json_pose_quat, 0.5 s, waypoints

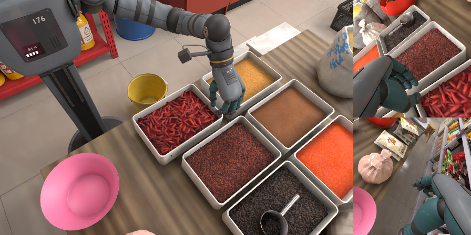R 493 -211 312, 0 0 -100, 100 0 0, 96, tips 15 -12 123, 21 106 124, 4 106 125, -13 107 122, -28 104 102. L 505 322 150, -9 -5 -99, -99 6 8, 12, tips 15 -33 124, 21 -59 125, 4 -61 125, -12 -63 122, -27 -64 109. Camera 729 0 695, -41 32 -85, 59 81 2
{"right": {"position": [0.493, -0.211, 0.312], "rotation": [0.000, -0.707, -0.707, 0.001], "gripper": 0.096, "thumb": [0.015, -0.012, 0.123], "index": [0.021, 0.106, 0.124], "middle": [0.004, 0.106, 0.125], "ring": [-0.013, 0.107, 0.122], "little": [-0.028, 0.104, 0.102]}, "left": {"position": [0.505, 0.322, 0.150], "rotation": [0.049, 0.685, -0.726, -0.012], "gripper": 0.012, "thumb": [0.015, -0.033, 0.124], "index": [0.021, -0.059, 0.125], "middle": [0.004, -0.061, 0.125], "ring": [-0.012, -0.063, 0.122], "little": [-0.027, -0.064, 0.109]}}

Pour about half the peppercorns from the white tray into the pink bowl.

{"right": {"position": [0.492, -0.225, 0.312]}, "left": {"position": [0.544, 0.309, 0.128], "rotation": [0.067, 0.703, -0.705, -0.069], "gripper": 0.015, "thumb": [0.015, -0.032, 0.124], "index": [0.021, -0.061, 0.126], "middle": [0.004, -0.062, 0.126]}}
